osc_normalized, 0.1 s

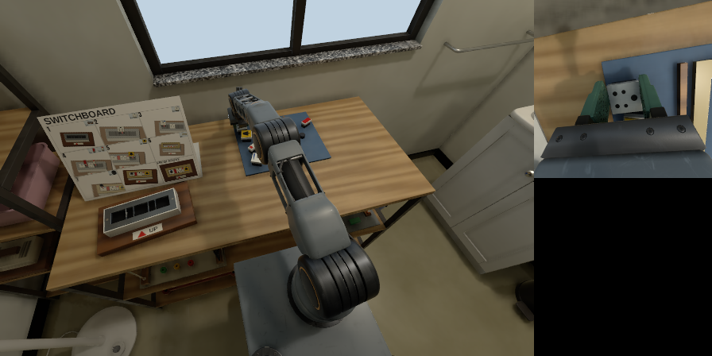R 768 64 51, 44 0 -90, 1 -100 0, 44. Base. Camera 9 148 713, 55 -15 -82, -26 -97 0

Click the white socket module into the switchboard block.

[0.000, 0.000, 0.000, 0.000, 0.000, 0.000, 0.29, 0.000, 0.000, 0.000]
